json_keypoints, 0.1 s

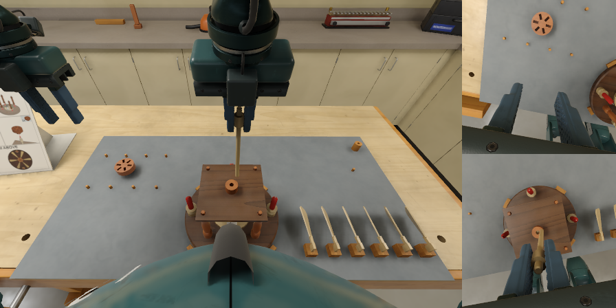R 360 -12 325, 18 -1 -98, -1 -100 0, 15. L 425 329 291, 0 0 -100, 0 -100 0, 40. Base. Head 0 47. Camera 109 0 522, 68 0 -73, 0 -100 0
{"right": {"points": [338.8, -11.8, 443.3, 360.1, 4.9, 325.1, 359.7, -29.9, 325.3]}, "left": {"points": [424.7, 329.1, 410.7, 424.8, 298.6, 290.9, 424.8, 358.8, 290.6]}, "base": [0.0, 0.0, 0.000], "head": [-0.001, 0.821]}

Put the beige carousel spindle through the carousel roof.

{"right": {"points": [333.9, -2.2, 433.7, 354.9, 7.6, 315.5, 354.8, -12.8, 315.5]}, "left": {"points": [424.9, 328.9, 410.7, 425.0, 298.3, 290.8, 425.0, 358.5, 290.6]}}
